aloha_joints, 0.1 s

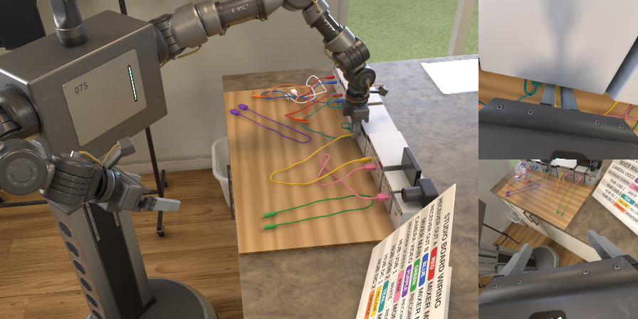R joints -43 130 45 129 -16 24 94, 433 -142 358, 4 75 -66, 100 -6 0, 110. L joints -65 128 6 78 -28 25 -17, 472 636 64, 2 2 -100, 69 -73 0, 12. Torso joints 863. Base. Camera 1078 -602 1028, -52 59 -62, 77 63 -6
[-1.129, 2.235, 0.109, 1.362, -0.495, 0.430, -0.298, 0.10, -0.750, 2.272, 0.787, 2.244, -0.271, 0.414, 1.645, 1.00, 0.863, 0.000, 0.000, 0.000]

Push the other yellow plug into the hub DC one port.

[-1.127, 2.233, 0.107, 1.363, -0.495, 0.430, -0.300, 0.23, -0.751, 2.273, 0.787, 2.243, -0.271, 0.414, 1.645, 1.00, 0.864, 0.000, 0.000, 0.000]
